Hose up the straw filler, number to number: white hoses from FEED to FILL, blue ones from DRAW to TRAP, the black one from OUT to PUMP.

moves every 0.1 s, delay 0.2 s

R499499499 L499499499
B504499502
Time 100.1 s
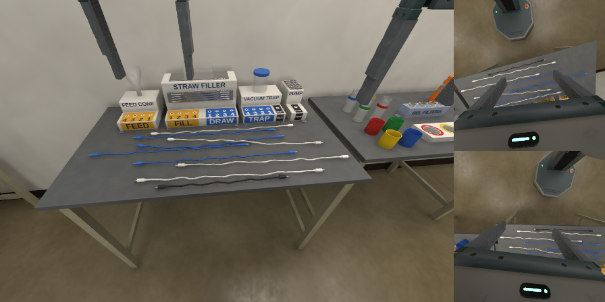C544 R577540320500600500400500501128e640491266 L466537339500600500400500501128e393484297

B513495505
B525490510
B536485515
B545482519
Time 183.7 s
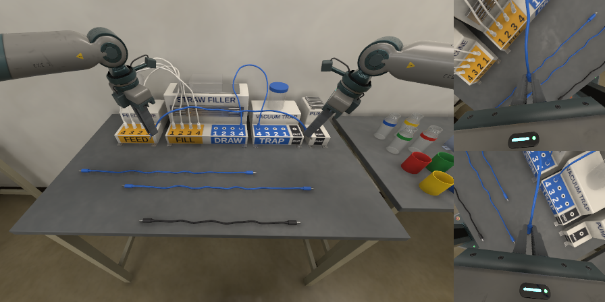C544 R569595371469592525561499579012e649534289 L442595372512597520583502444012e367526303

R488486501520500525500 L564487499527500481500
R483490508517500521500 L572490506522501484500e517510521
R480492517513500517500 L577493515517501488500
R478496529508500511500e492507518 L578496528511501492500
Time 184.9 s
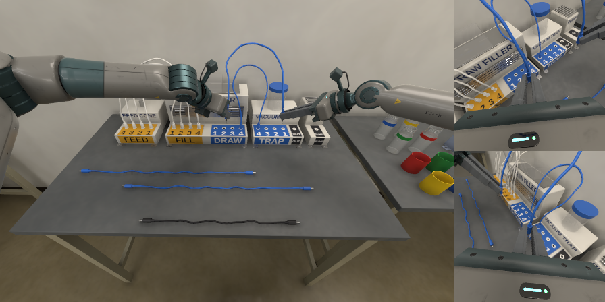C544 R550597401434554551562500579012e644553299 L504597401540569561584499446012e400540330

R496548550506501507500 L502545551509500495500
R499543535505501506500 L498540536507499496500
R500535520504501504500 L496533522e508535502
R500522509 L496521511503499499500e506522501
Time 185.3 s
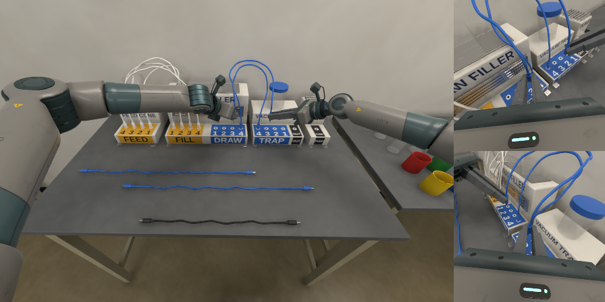C544 R547612420430546555562501579012e633573308 L509611420544560567584499445012e407555333

Le503510500
hold
hold
R499500499
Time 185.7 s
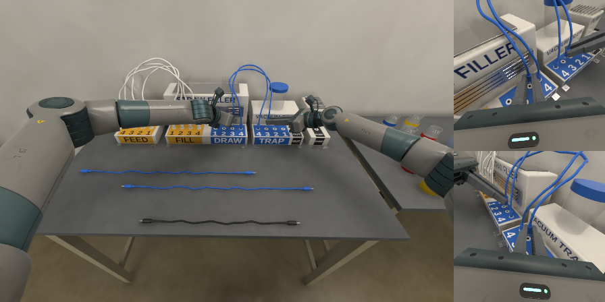C544 R547620424429542556562500578012e630579308 L508619424544557569584500446012e408561333

hold
hold
hold
R498497498 L498498498
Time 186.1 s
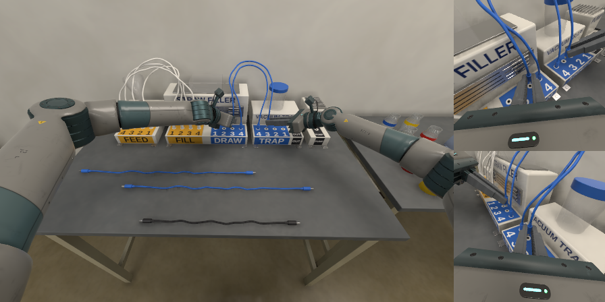C544 R547621424429542556562500578012e630579309 L508619424544558569584500446012e408561333

hold
hold
hold
L499499499
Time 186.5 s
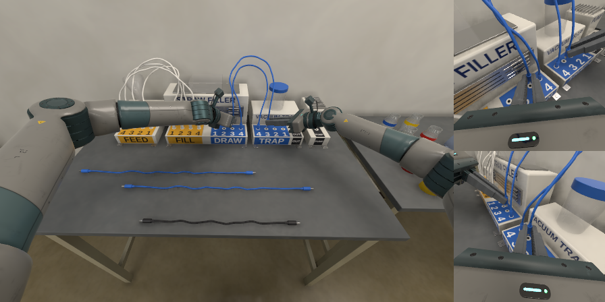C544 R547620424429542556562500578012e630579309 L508619424544558569584500446012e407561333

hold
hold
R498499499
hold
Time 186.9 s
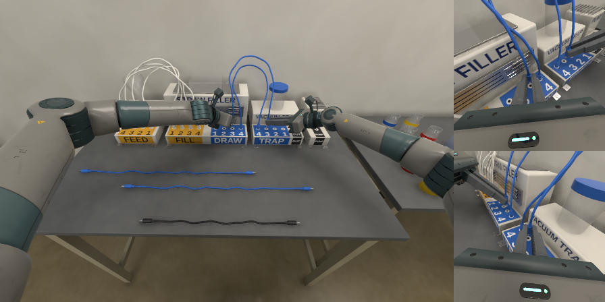C544 R547620424429542556562500578012e630579309 L508619424544558569584500446012e407561333

hold
hold
hold
hold
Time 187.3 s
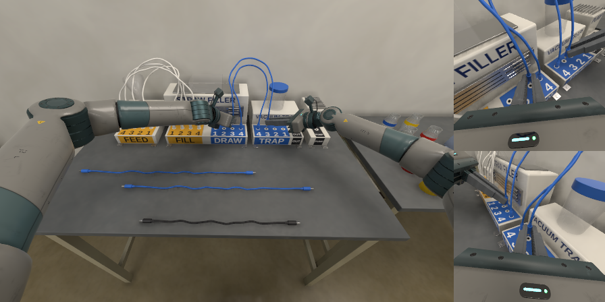C544 R547620424429542556562500578012e630579309 L507619424544558569584500446012e407561333

hold
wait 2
R500502499 L498505499
R501505500 L498511499
R501509500 L497515499
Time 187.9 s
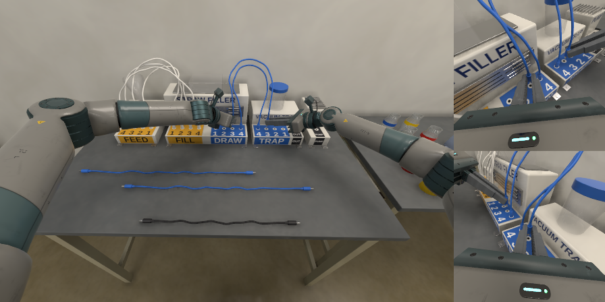C544 R547621424429542556562500578012e630579309 L507619424544558569584500446012e407561333

R500510500 L498515499
R499511499 L499513499
R499512499500500499500 L499512499
R500513499499500499500 L499513499499500501500
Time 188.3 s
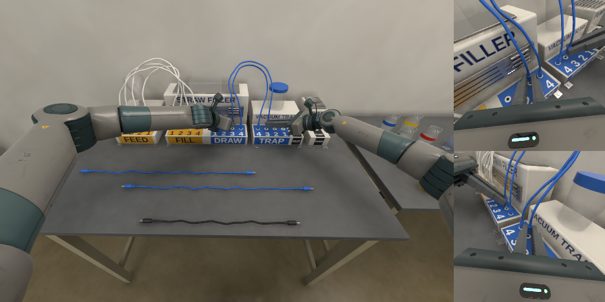C544 R547624424429542556562500578012e629582309 L507625424544558569584500446012e408565333

R500513499498500498500 L499513499e507503502
R500513499 L499513499498500501500
hold
hold
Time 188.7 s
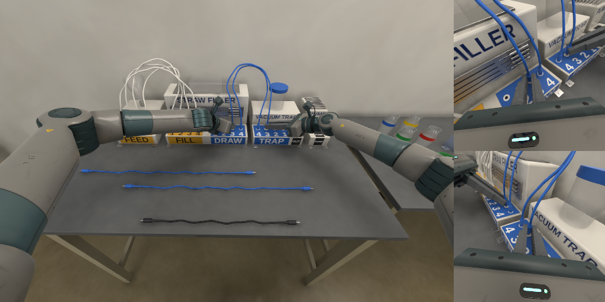C544 R547627425429542556562500578012e628584310 L507627425544557569584500446012e408567334

hold
hold
hold
hold
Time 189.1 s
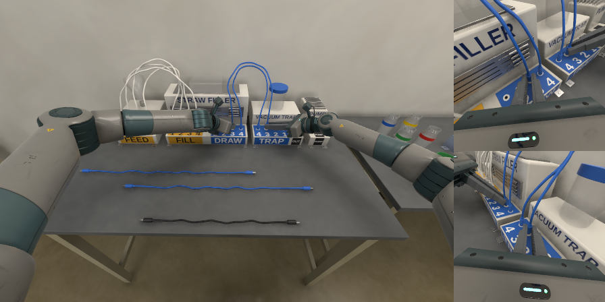C544 R547627426429542557562500578012e628584310 L507627426544557569584500446012e409567334

hold
R500516499498500497500 L500516499496500502500
R500523499497500496500 L500523499495500503500
R500530498496500495500 L499530499494500503500
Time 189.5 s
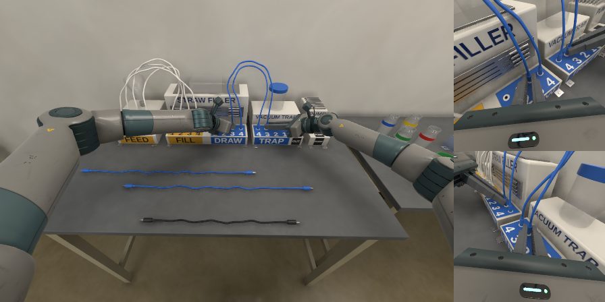C544 R547627426429542557562500578012e628584311 L507627426544557569584500446012e409567334

R500535499495500495500 L499535499494500504500
R500535499494500495500 L499534499
R500531499 L499531498
R500522499496499496500 L499523498495500502500
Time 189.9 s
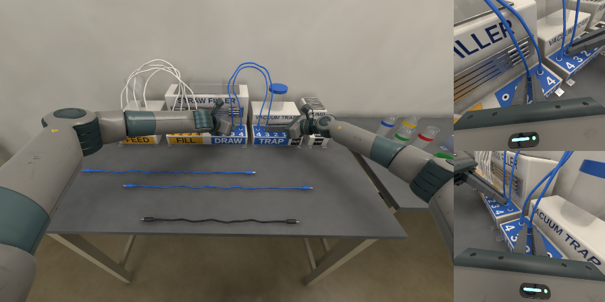C543 R548629428430543557563499578012e627586313 L507629428544558569584501446012e411568337

R500512499497499498500 L499513498496500501500
R500504499498499499500 L499505499498500500500e496497499
R500497499500499500500 L500498499500500499500e496496499
R500495499 L499497499e498496500
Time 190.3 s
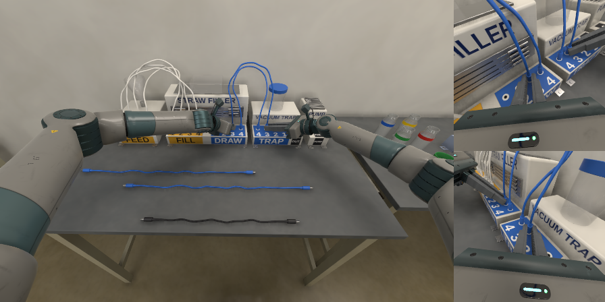C544 R547628426429542557563500578012e627586311 L507628426544558569584500446012e409568335

R500495499501500500500 Le498498499
L499496499
hold
hold
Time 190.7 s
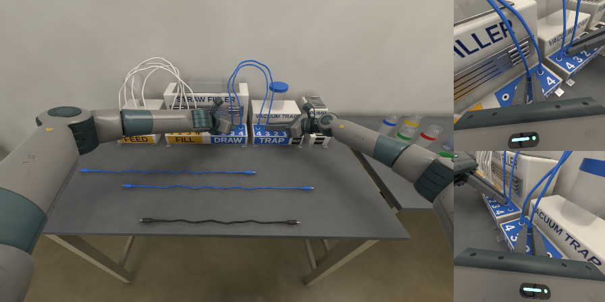C544 R547628424429543556562500578012e628584309 L507628424544558569584500446012e408566333

hold
hold
hold
hold
hold
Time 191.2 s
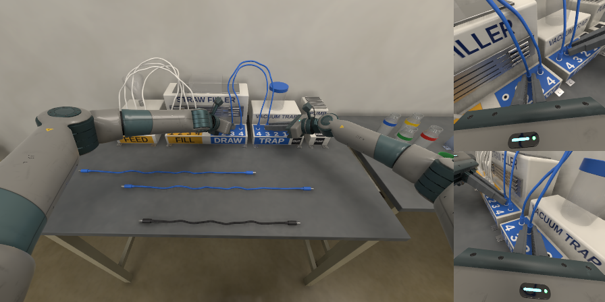C544 R547628424429543556562500578012e628584308 L507628424544558568584500446012e408566332

R499498498500500500500 L499498498500500500500
hold
hold
hold
hold
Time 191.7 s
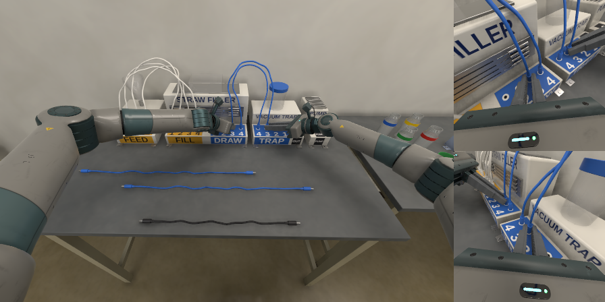C544 R547628424429543556562500578012e628584308 L507628424544559568584500446012e408566332

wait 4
R499498498500500500510 L499498498500500500511
hold
hold
hold
R501499498 L497499497501500500500
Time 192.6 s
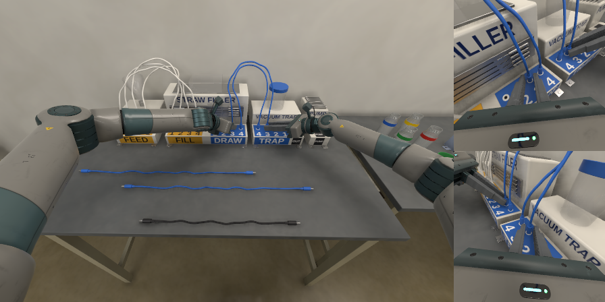C544 R547628424429543556562500578022e628584309 L507627424544559568584500446023e408565333

R507493493501500500500 L492491489502500499500
R515486485 L483482478
R522480474500500498500 L469475467500501501500
R522478466498498494500 L454474461498502504500e453471482
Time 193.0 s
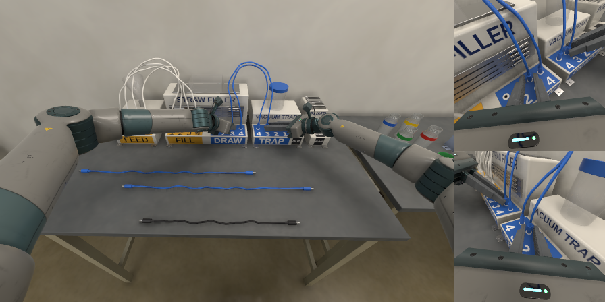C544 R548627423429543556562500578022e631583307 L506626422544558569584500446023e404566331

R515481460496496487500e520480489 L440478460496505508500e448456477
R505485459493493482500e516450495 L431484462493508512500
R496490462492493477500 L425490465490511517500
R491493465491492475500 L423494468488512521500
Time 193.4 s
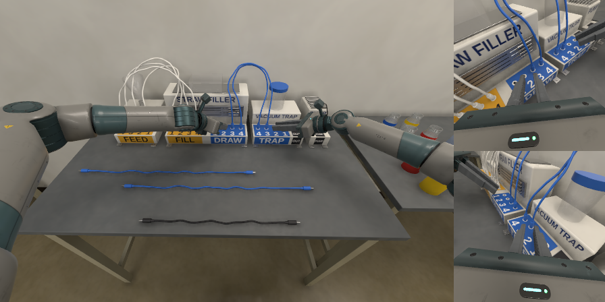C544 R555620413431550553560497580022e640574301 L491618411543561566582503444023e387554324

R488496466490492474500 L423496470487513523500
R486497469490492474500 L424497472487514524500
R483497471490492474500 L425497473486515524500
R482498472490492474500 L425498474486515524500
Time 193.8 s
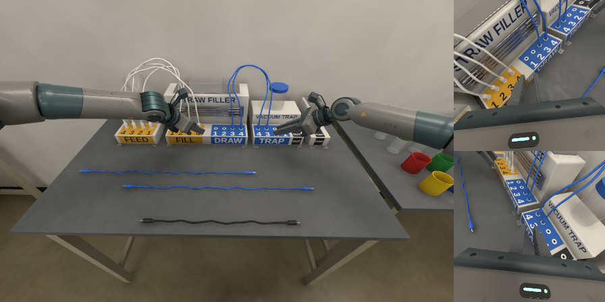C544 R552619402444572542551490586022e638555305 L467617401535577553572514432023e377536315

R481498472490492474500 L425499474486514524500e489481485
R481499473491492474500 L425500474486514524500e492484488
R481499473491492474500 L425500475486514524500e495486491
R481500473491492474500 L425501475486514524500e496490493
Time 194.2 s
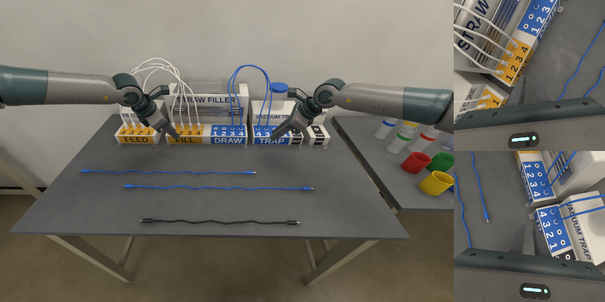C544 R546618392465589529539486591022e628543314 L442617392519591536555520419023e372529309

R480500474491492474500 L424502475486514525500e494499494
R479501474491492475500 L424502476487514525500e493505495
R479502474491492475500 L424504476487514525500e493508496
R480503475491492475500 L425505477487514525500e493511497
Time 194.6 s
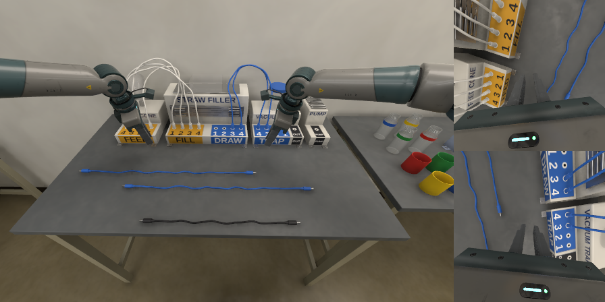C544 R540619384490598517526486595022e611534323 L418617384498598520536519409023e369528305

R480504475491492475500 L425506477487514525500
R480505475491492475500 L425507477487514524500e492516497
R479508475491493475500 L423509477488513523500e489516493
R479511475491493476500 L424513477489511521500e484525489
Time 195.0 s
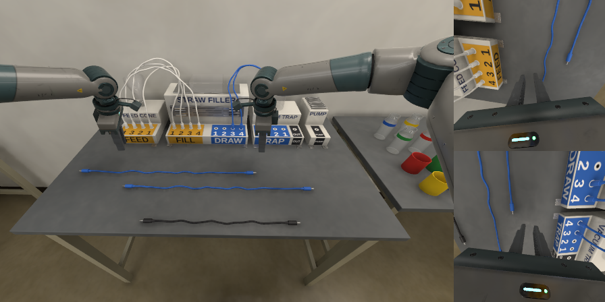C544 R533621376518598508513490599022e590529331 L393620377474596508516512402023e365531302

R479517476492494479500 L428518478491509517500e482526486
R481521479494494483500 L438522481494506512500
R487523484496496488500 L455524485
R493522490 L472521490498502504500
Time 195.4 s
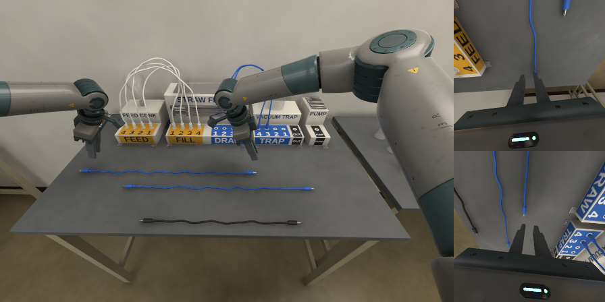C544 R526625368543590501504497600022e568532335 L369625370454589501502502400023e359539297

R498514495 L487514495
L496506497
R501502498500500500500
hold
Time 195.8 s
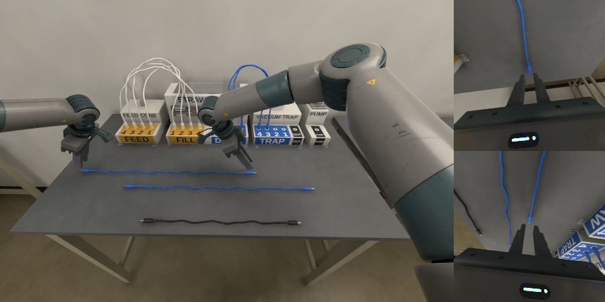C544 R524631365550587500501500600022e562536336 L359632367450587500499500400023e357542295

hold
hold
hold
hold
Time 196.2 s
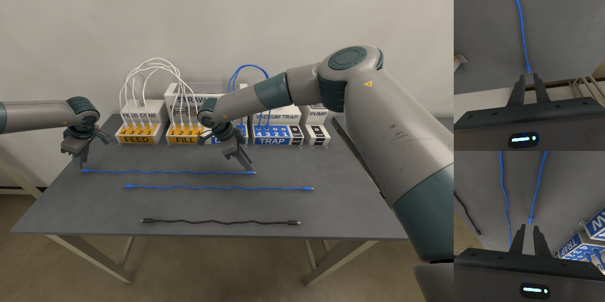C544 R523632365550587500501500600022e561536336 L359632367450587500499500400023e357542295

R503499500 L503498499
L503498499
hold
hold
hold
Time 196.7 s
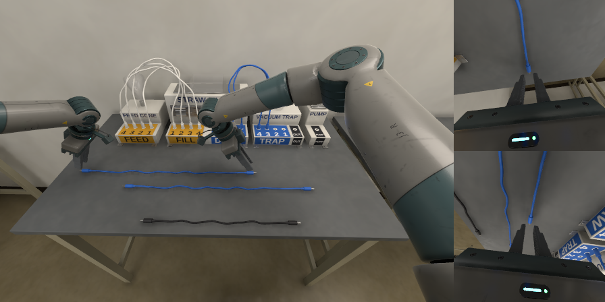C544 R524632365550587500501500600022e562536336 L359632367450587500499500400023e357542295

R503508499 L500507499501499500500
R504517499e496512502 L499516499
R504524499e496515502 L499523499
R502525499 L500524499e503515506
R501521499 L500520499e502518505
